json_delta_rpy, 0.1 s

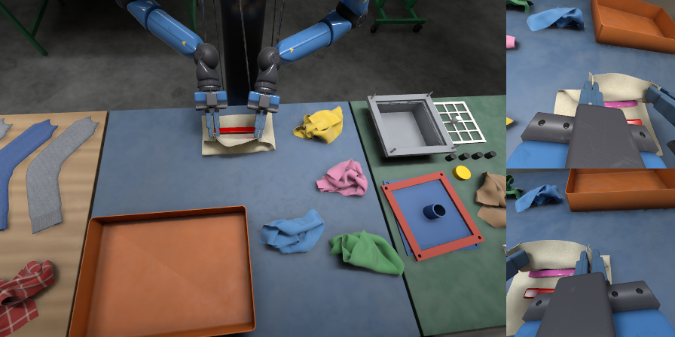R 361 -79 84, 84 11 -53, 19 -97 11, 10. L 354 60 79, 84 -12 -53, -9 -99 8, 2. Base. Camera 738 10 704, -39 5 -92, 0 100 6

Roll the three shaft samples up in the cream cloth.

{"right": {"position": {"x": 5.3, "y": 0.5, "z": 0.0}, "rotation": {"roll": 0.0, "pitch": 1.8, "yaw": -0.2}, "grip": 0.05}, "left": {"position": {"x": 3.8, "y": 0.7, "z": 0.6}, "rotation": {"roll": -0.4, "pitch": 1.6, "yaw": 0.0}, "grip": 0.00}}
